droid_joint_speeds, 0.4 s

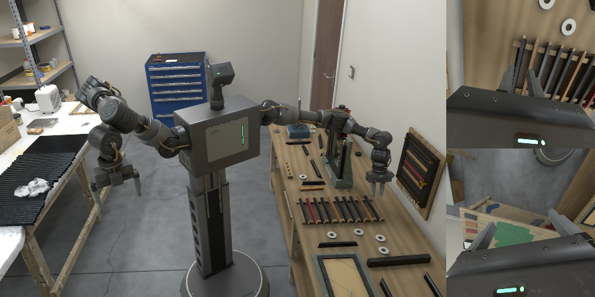R joints -5 140 7 97 -81 49 107, 378 -537 1357, 0 0 -100, 0 100 0, 110. L joints 46 70 -52 57 -71 0 -139, 455 672 909, 19 -10 -98, -50 -87 0, 28. Torso joints 844. Base. Camera 1284 -655 2001, -76 42 -49, 50 86 -5

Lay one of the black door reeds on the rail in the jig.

[0.00, 0.00, 0.00, 0.00, 0.00, 0.00, 0.00, 0.00, -0.07, -0.10, -0.05, -0.18, 0.14, 0.04, -0.10, 0.75, 0.000, 0.000, 0.000, 0.000]
